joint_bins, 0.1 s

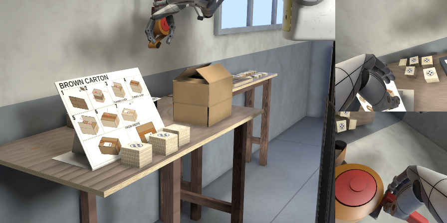R joints 95 89 -122 124 -33 -51 49, 665 -357 503, 87 -49 -9, 49 87 0, 16, tips 16 33 134, 26 65 135, 7 65 135, -11 63 132. L joints 81 32 -77 118 47 -100 108, 597 -33 369, 2 0 -100, -99 -13 -2, 39, tips 14 -23 134, 24 -78 136, 7 -79 135, -11 -79 131. Torso joints 842. Base. Camera 308 1618 485, 15 -96 -24, -99 -16 0

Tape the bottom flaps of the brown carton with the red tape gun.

128 128 128 127 128 128 128 3 128 128 128 128 128 128 128 128 128 128 128 128 128 128 128 127 128 128 128 96 128 128 128 128 128 128 128 128 128 128 128 128 128 115 125 119
